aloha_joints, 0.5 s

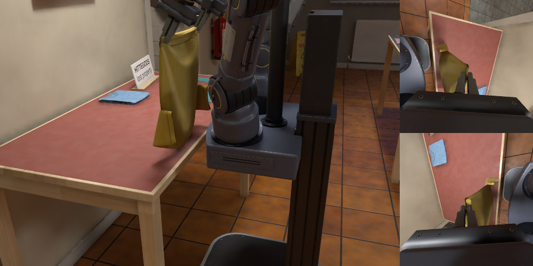R joints -15 -22 32 116 -24 75 -45, 276 -126 1198, 50 0 -87, -87 0 -50, 4. L joints -44 -22 8 117 -32 80 -40, 278 154 1199, 50 -1 -87, 87 0 50, 5. Torso joints 522. Base. Camera -196 1183 1364, 31 -87 -38, -94 -33 -2
[-0.762, -0.380, 0.134, 2.042, -0.566, 1.402, -0.706, 0.04, -0.254, -0.377, 0.561, 2.029, -0.422, 1.305, -0.778, 0.04, 0.522, 0.000, 0.000, 0.000]

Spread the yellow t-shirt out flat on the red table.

[-0.735, -0.334, 0.076, 2.072, -0.597, 1.297, -0.728, 0.06, -0.227, -0.317, 0.537, 2.057, -0.469, 1.214, -0.771, 0.05, 0.522, 0.000, 0.000, 0.000]
